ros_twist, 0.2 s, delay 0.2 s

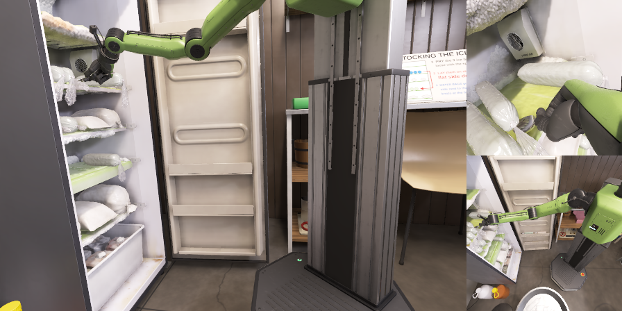R 543 -723 1020, 73 -34 -60, -51 -85 -14, 0, tips 31 60 108, 18 45 120, 4 34 78, -11 39 60. Base. Camera 657 436 882, -56 -81 -19, -82 57 -5

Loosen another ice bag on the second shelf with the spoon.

twist: {linear: {x: 0.000, y: -0.006, z: -0.002}, angular: {x: 0.03, y: 0.00, z: 0.00}}
gripper: {position: 0.000}
thumb: {thumb_x: 0.001, thumb_y: 0.006, thumb_z: -0.003}
index: {index_x: 0.000, index_y: 0.000, index_z: 0.000}
middle: {middle_x: 0.000, middle_y: 0.000, middle_z: 0.000}
ring: {ring_x: 0.007, ring_y: -0.005, ring_z: -0.003}
cmd_vel: {linear: {x: 0.000, y: 0.000}, angular: {z: 0.00}}
